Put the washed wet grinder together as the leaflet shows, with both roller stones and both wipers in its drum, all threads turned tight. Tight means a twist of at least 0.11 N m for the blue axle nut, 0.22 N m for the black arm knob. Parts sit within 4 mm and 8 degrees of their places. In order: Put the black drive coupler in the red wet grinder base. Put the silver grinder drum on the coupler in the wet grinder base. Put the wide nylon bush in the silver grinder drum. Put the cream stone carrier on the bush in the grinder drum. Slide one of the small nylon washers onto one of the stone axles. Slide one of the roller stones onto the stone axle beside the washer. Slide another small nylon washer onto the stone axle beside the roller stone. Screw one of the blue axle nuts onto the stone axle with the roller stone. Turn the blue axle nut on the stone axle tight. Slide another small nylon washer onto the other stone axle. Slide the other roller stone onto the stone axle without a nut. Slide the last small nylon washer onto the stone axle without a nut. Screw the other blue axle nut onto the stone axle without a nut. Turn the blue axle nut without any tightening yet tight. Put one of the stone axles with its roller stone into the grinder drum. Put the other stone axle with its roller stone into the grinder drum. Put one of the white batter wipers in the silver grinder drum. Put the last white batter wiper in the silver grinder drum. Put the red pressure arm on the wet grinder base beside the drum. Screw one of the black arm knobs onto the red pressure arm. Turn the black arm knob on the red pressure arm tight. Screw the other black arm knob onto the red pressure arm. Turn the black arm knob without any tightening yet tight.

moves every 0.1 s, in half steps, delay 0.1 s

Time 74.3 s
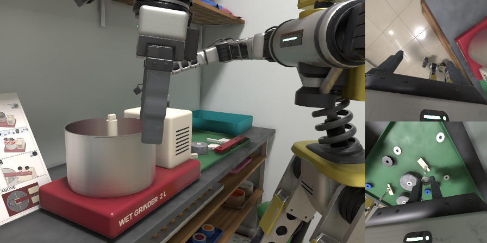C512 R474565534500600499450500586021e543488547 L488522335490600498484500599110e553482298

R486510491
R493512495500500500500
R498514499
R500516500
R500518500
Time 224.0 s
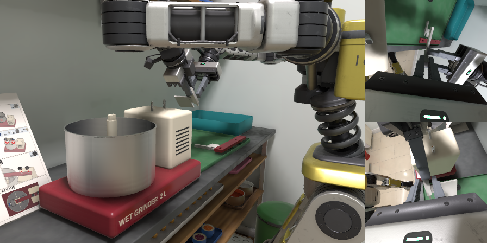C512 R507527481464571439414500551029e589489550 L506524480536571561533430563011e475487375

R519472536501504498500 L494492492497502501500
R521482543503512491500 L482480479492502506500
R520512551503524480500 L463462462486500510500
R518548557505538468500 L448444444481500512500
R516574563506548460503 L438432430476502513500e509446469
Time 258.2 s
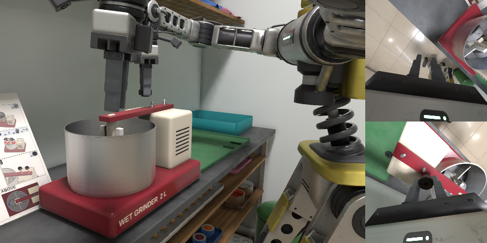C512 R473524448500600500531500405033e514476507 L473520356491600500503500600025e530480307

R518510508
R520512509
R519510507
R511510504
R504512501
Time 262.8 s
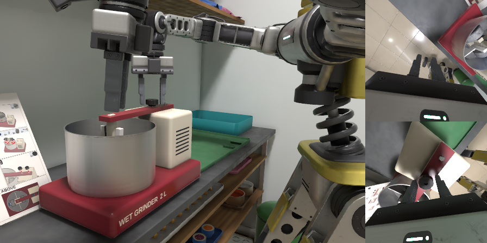C512 R478530450501600500594499535045e516472510 L473520356491600500503500600025e530479307

R500500500500382500500
R500500500500382500500
R500500500500382500500
R500500500500382500500
R500500500500382500500e500502500
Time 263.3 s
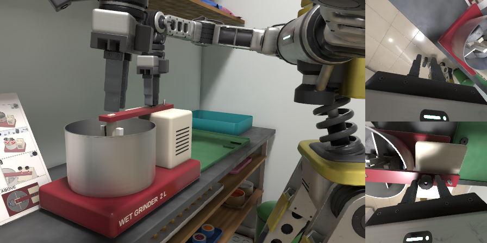C512 R477530450500600500512500599045e516475510 L473520356490600500503500600025e530479307

R500500500500384500500
R500500500498384499500
R500500500498382499500
R500500500500382500500
R500500500500384500500
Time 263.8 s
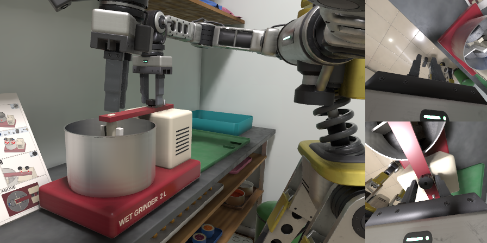C512 R478530450500600500417500555045e516477511 L473520356491600500503500600025e530480307

R500500500500384500500
R500500500500382500500
R500500500500382500500
R500500500500382500500e500498500
R500500500500382500500
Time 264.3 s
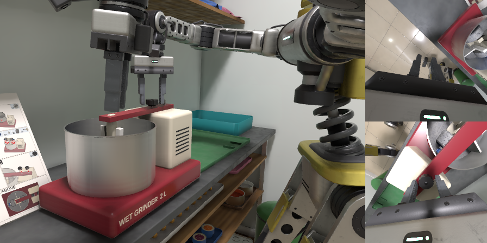C512 R478530450500600500413500451045e516479511 L473520356490600500503500600025e530480307

R500500500500384500500
R500502500500384500500
R500500500500382500500
R500500500500382500500
R500500500500392500460
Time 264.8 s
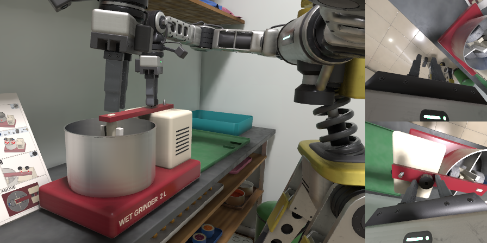C512 R478530450500600500505500400045e516479511 L473520356491600500503500600025e530479307

R500500500500432500460
R499500502500476500490
R499500502500496500490
R499500502502508501490
R499500502500550500500
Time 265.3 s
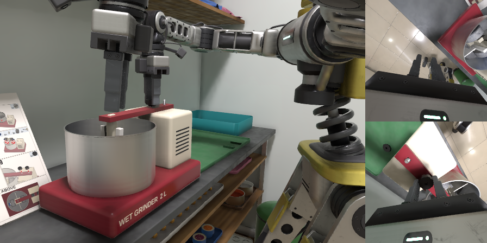C512 R478530450500600500554500416034e516480511 L473520356491600500503500600025e530479307

R499502502500594500500
R499502502501614498500
R499502502500618500500e499492497
R499502502500618500500
R499502502500618500500
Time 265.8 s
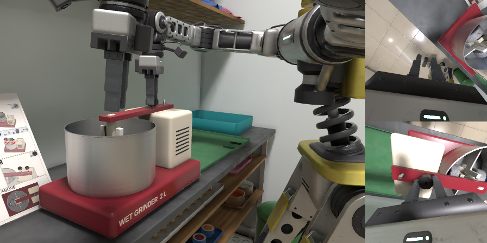C512 R478530450500600500478500403034e516479511 L473519356490600500503500600025e530479307

R499502502500618500500
R500502500500618500500
R500502500500618500500
R500502500500618500500e501488498
R499502502500618500500
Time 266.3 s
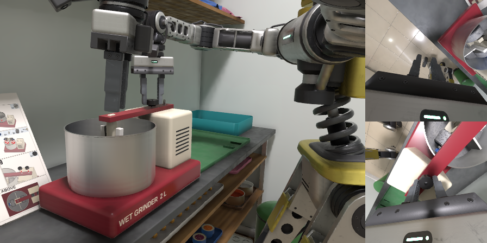C512 R478530450500600500403500476034e516479511 L473520356491600500503500600025e530479307

R499502502500618500500
R499502502500618500500
R500502500500618500500
R500502500500618500500
R499502502500618500500
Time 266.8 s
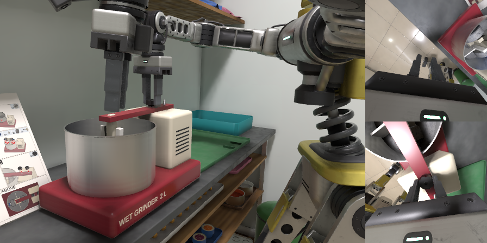C512 R478531450500600500435500576034e516476511 L473520356490600500503500600025e530480307

R499502502500618500500
R499502502500618500500
R499502502500618500500e501486498
R499502502500618500500
R499502502500618500500
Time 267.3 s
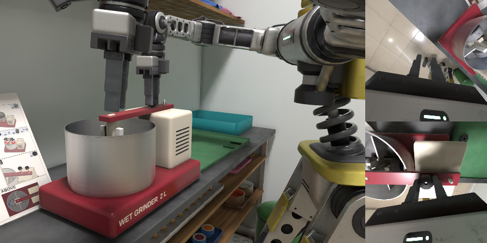C512 R478531450500600500539500592034e516474510 L473520356490600500503500600025e530479307

R499502502500618500500
R499502502500618500500
R499502502500610500500
R499502502500568500500
R499502502500524500500
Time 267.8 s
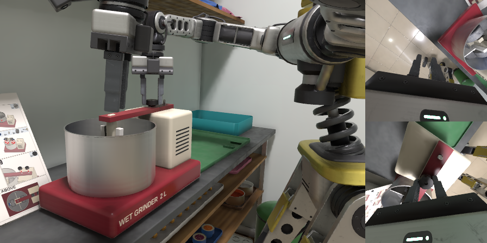C512 R478531450500600500600500509034e517472510 L473520356491600500503500600025e530479307

hold
hold
R499500502500500500512
R499500502500492500500
R500500500500452500500
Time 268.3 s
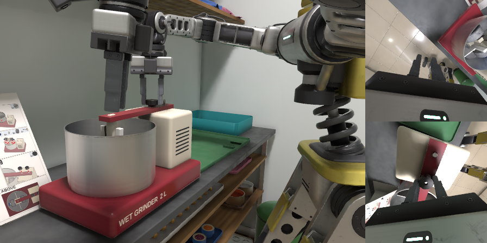C512 R478531450500600500600500498046e517472510 L473520356490600500503500600025e530479307

R500500500500406500500
R500500500500386500500
R500500500500382500500
R500500500500382500500
R500500500500382500500
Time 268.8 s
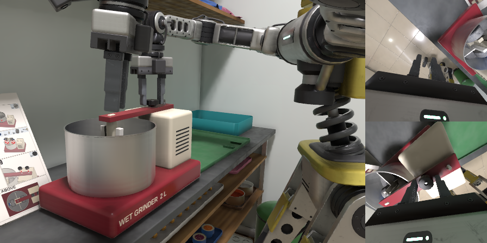C512 R478531450500600500571500570046e516474510 L473520356491600500503500600025e530479307

R500500500500382500500
R500500500500382500500
R501500498500382500500e500502500
R500500500500382500500
R500500500500382500500
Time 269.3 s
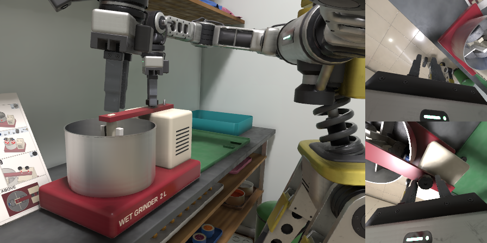C512 R478531450500600501469500595046e516476511 L473520356491600500503500600025e530479307

R500500500498382499500
R500500500498382499500
R500500500500384500500
R500500500500384500500
R500500500500382500500
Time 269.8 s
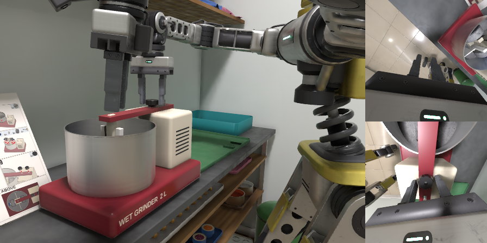C512 R478531450500600500401500516046e516478511 L473520356490600500503500600025e530479307

R500500500500382500500
R500500500500382500500
R498500499500382500500e499498497
R500500500500382500500
R500500500500382500500
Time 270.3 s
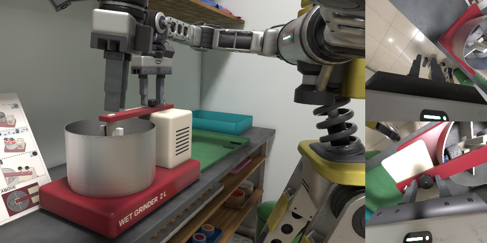C512 R478531450500600500442500419046e516479511 L473520356490600500503500600025e530479307

R500500500500382500500
R500500500500382500500
R500500500500390500460
R500500500500432500460
R499500502502476501465
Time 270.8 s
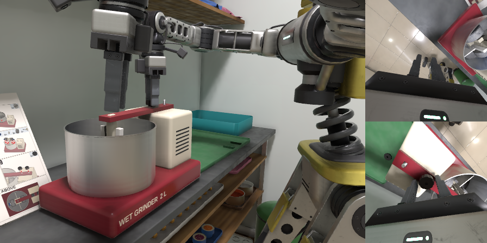C512 R478531450500600500545500411035e516480511 L473520356491600500503500600025e530479307

hold
R499500502500508500500
R499500502500550500500
R499502502502594501500
R499502502500614500500
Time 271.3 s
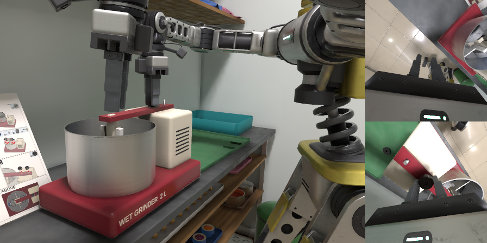C512 R478531450500600500541500409034e516480511 L473520356491600500503500600025e530479307

R499502502500618500500e499490497
R499502502502620501500
R499502502500620500500
R499502502500618500500
R499502502500618500500
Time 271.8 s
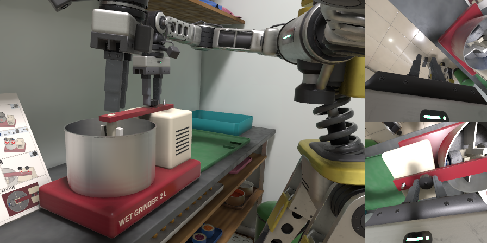C512 R478531450500600500438500422034e516479511 L473520356490600500503500600025e530479307

R499502502500618500500
R499502502500618500500
R499502502500618500500
R499502502500618500500e501488498
R499502502500618500500
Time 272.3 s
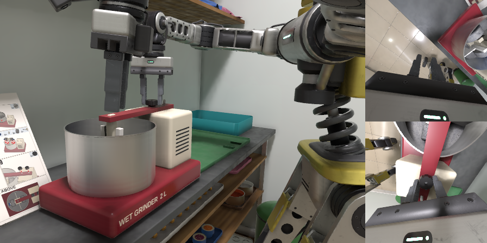C512 R478531450500600500402500520034e516478511 L473520356491600500503500600025e530479307

R499502502500618500500
R499502502500618500500
R499502502500618500500
R499502502500618500500
R499502502500618500500
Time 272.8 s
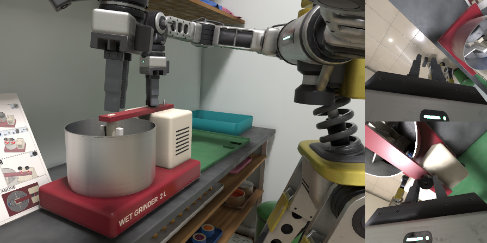C512 R478531450500600500474500597034e516476511 L473520356490600500503500600025e530479307

R499502502500618500500
R499502502500618500500
R499502502500618500500e501488498
R499502502500618500500
R499502502500618500500
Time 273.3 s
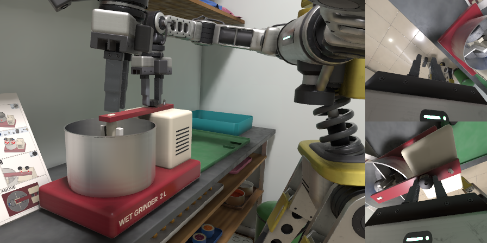C512 R478531450500600500575500567034e516474510 L473520356490600500503500600025e530479307

R499502502500610500500
R499502502500568500500
R499502502500524500500
hold
hold
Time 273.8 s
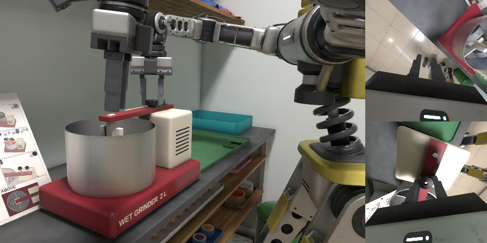C512 R478531450500600500600500498034e516472510 L473520356491600500503500600025e530479307

R499502502500500500511
R499500502500492500500
R499500502500452500500
R501500498500406500500
R501500498500386500500
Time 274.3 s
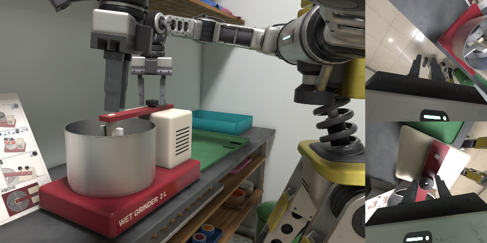C512 R478531450500600500599500512045e517473510 L473520356491600500503500600025e530479307

R501500498500382500500
R500500500500382500500
R500500500500382500500
R500500500500382500500
R500500500500382500500e500500500
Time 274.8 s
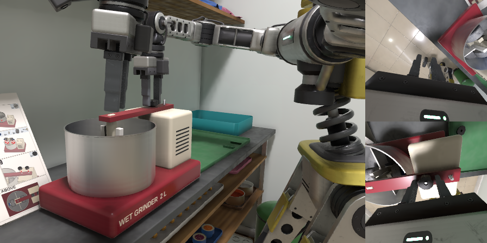C512 R478531450500600500535500594045e516475510 L473520356491600500503500600025e530479307

R500500500500382500500
R500500500500382500500
R500500500498382499500
R500500500500382500500
R500500500500382500500
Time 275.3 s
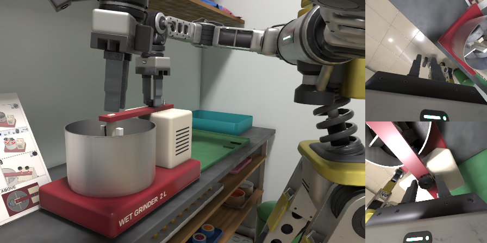C512 R478531450500600500432500573045e516477511 L473520356491600500503500600025e530479307

R500500500500382500500
R500500500500384500500
R500500500500384500500
R500500500500382500500
R500500500500382500500
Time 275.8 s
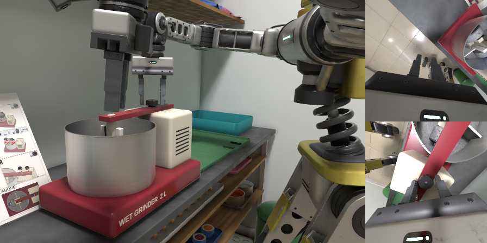C512 R478531450500600500404500472045e516479511 L473520356490600500503500600025e530479307

R500500500500382500500
R500500500500382500500
R500500500500382500500e499496497
R500500500500382500500
R500500500500382500500
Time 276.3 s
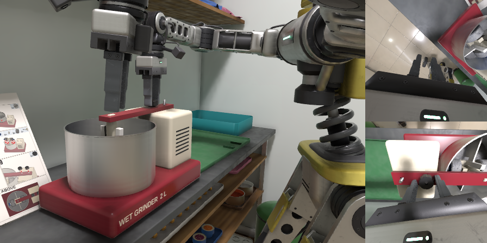C512 R478531450500600500482500402045e516480511 L473520356491600500503500600025e530479307

R500502500502390501460
R500502500502432501460
R500500500500476500460
hold
R499500502500508500500
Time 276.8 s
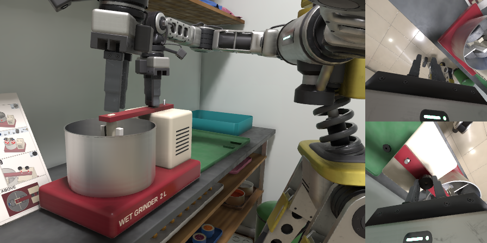C512 R478531450500600500554500416032e516480511 L473520356491600500503500600025e530479307

R499500502500550500500
R499500502500594500500
R499500502500614500500
R499500502500618500500
R499500502500620500500
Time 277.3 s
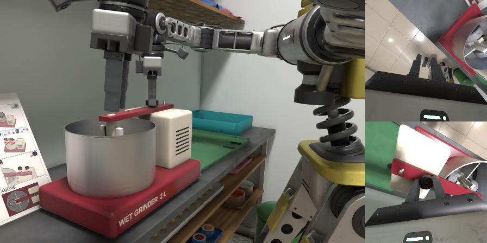C512 R478531450500600500500500400032e516480511 L473520356491600500503500600025e530479307

R499500502500620500500
R499500502500620500500e502488501
R499500502500620500500
R499500502500618500500
R499500502500618500500
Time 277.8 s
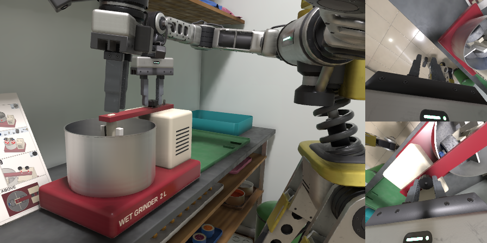C512 R478531450500600500411500455032e516478511 L473520356491600500503500600025e530480307

R499500502500620500500
R499500502500620500500
R499500502500620500500
R499500502500620500500
R499500502500620500500
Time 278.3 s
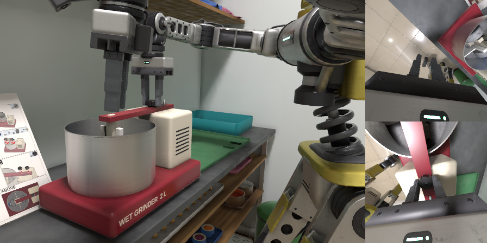C512 R478531450500600500420500559032e516477511 L473520356490600500503500600025e530480307

R499500502500618500500
R499500502500618500500
R499500502500618500500e502486501
R499500502500618500500
R499500502500618500500
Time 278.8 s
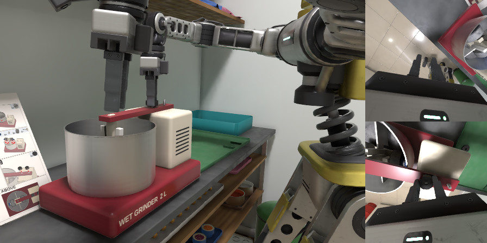C512 R478531450500600500517500599032e516476511 L473520356490600500503500600025e530480307

R499500502502618501500
R499500502502618501500
R499500502500618500500
R499500502500610500500
R499500502502570501500
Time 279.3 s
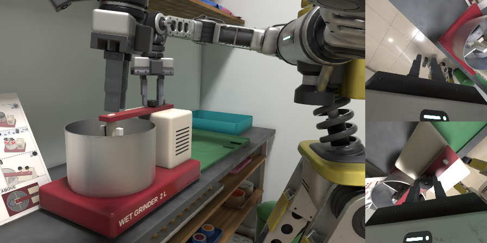C512 R478531450500600500596500529032e516473511 L473520356491600500503500600025e530480307

hold
R499500502500504500500
hold
R499500502502500501513
hold
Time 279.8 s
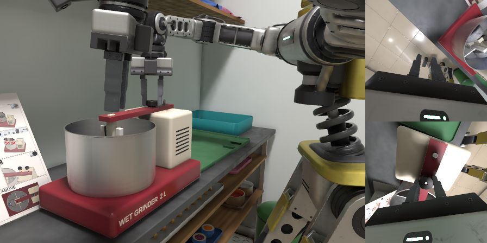C512 R478531450500600500600500498032e517473510 L473520356491600500503500600025e530480307

R500500500500492500500
R501500498500450500500
R501500498500406500500
R500500500501386498500
R500500500501382498500
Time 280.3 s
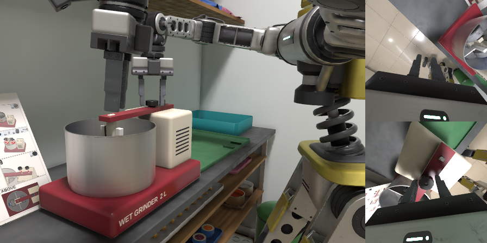C512 R478531450500600500594500533045e516474510 L473520356491600500503500600025e530480307

R500500500500382500500
R500500500498382499500
R500500500500382500500
R500500500500382500500e500500500
R500500500500382500500
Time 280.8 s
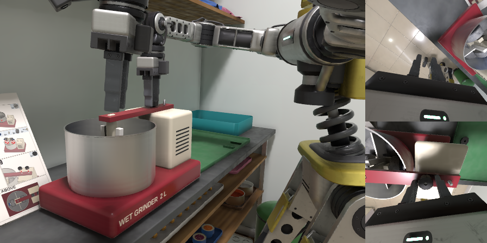C512 R477531450500600500513500599045e516476511 L473520356491600500503500600025e530480307

R500500500500384500500
R500500500500384500500
R500500500500382500500
R500500500500382500500
R500500500500382500500
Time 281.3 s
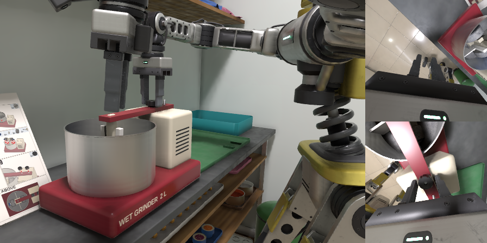C512 R478531450500600500417500556045e516477511 L473520356491600500503500600025e530479307

R500500500500382500500
R500500500501382498500
R500500500501382498500
R500500500500382500500
R500500500500382500500
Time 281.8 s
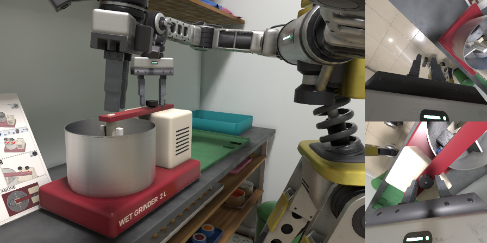C512 R478531450500600501413501451045e516479511 L473520356491600500503500600025e530479307

R500500500500382500500
R500500500500382500500
R500500500500382500500e500498500
R500500500501382498500
R500500500501392498460
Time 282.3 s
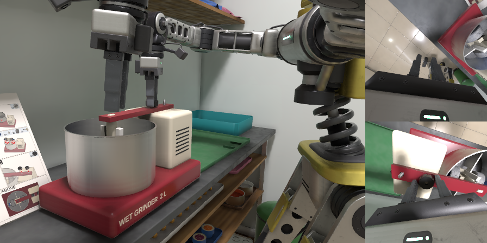C512 R478531450500600500505500400045e516480511 L473520356491600500503500600025e530479307

R500502500500432500460
R500500500500476500460
R499500502500496500500
R499500502500508500500
R499500502500548500500
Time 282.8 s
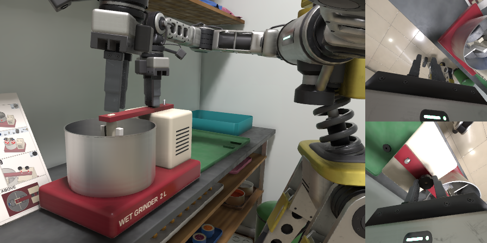C512 R478531450500600500555500416034e516481511 L473520356490600500503500600025e530479307

R499502502500592500500
R499502502500612500500
R499502502500616500500
R499502502500614500500
R499502502500614500500e499490497
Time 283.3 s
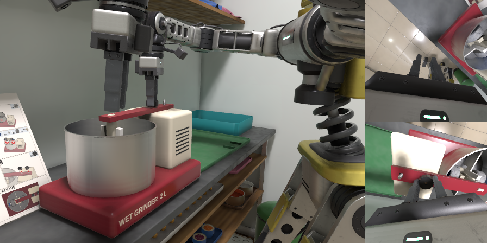C512 R478531450500600500480500402034e516480511 L473520356490600500503500600025e530479307

R499502502500616500500
R499502502500616500500
R499502502500614500500
R499502502500614500500
R499502502500616500500
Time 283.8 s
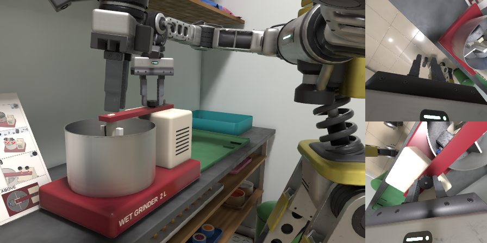C512 R478531450500600500404500471034e516479511 L473520356491600500503500600025e530479307

R499502502500616500500
R499502502500614500500
R499502502500614500500e501488498
R499502502500616500500
R499502502500616500500
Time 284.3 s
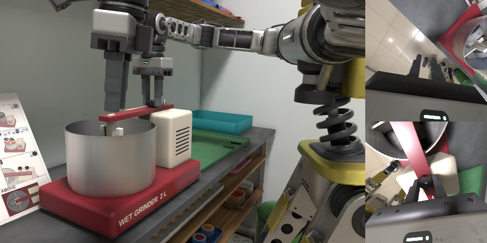C512 R478531450500600500429500570034e516477511 L473520356490600500503500600025e530479307

R499502502500614500500
R499502502500614500500
R499502502500614500500
R499502502500608500500
R499502502500568500500
